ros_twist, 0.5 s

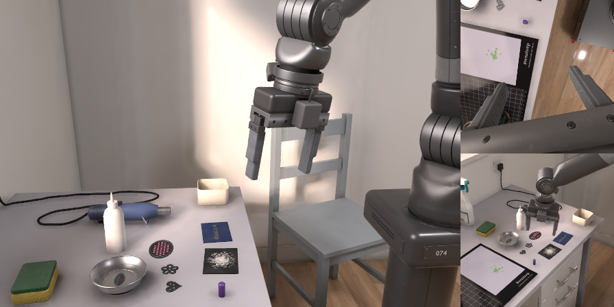R 274 -433 1023, -7 -13 -99, -44 90 -9, 91. Camera 850 -554 1228, -95 7 -30, 8 100 0

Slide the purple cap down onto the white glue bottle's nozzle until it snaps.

twist: {linear: {x: -0.054, y: -0.047, z: -0.109}, angular: {x: -0.19, y: 0.17, z: 0.64}}
gripper: {position: 0.069}
